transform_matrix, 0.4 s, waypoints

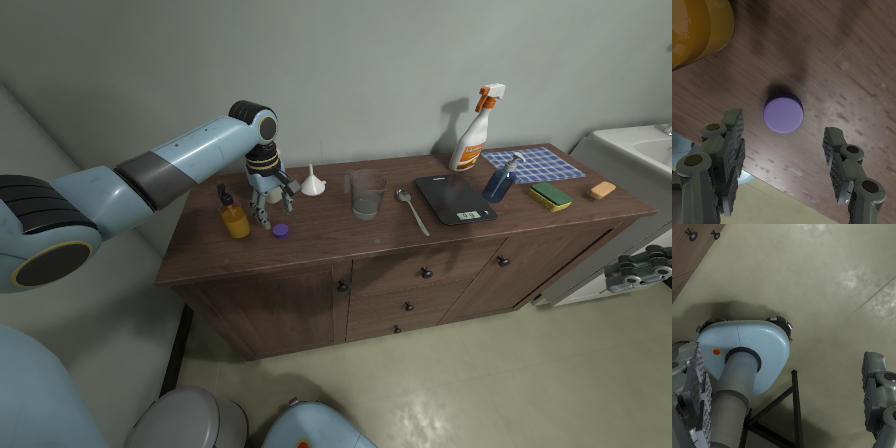R 509 -241 975, -5 0 -100, 0 -100 0, 104. L 398 414 867, -1 0 -100, 99 -17 -1, 60. Camera 136 46 1283, 56 40 -73, 58 -82 0
right matrix: 0.999 -0.001 -0.045 0.509 0.000 -1.000 0.003 -0.241 -0.045 -0.003 -0.999 0.975; gripper: 0.104
left matrix: 0.169 0.986 -0.008 0.398 0.986 -0.169 0.000 0.414 -0.001 -0.008 -1.000 0.867; gripper: 0.060

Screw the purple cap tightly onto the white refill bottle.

right matrix: 0.999 -0.001 -0.039 0.509 -0.001 -1.000 -0.005 -0.241 -0.039 0.005 -0.999 0.975
left matrix: 0.171 0.985 -0.008 0.397 0.985 -0.171 0.002 0.413 0.000 -0.008 -1.000 0.863
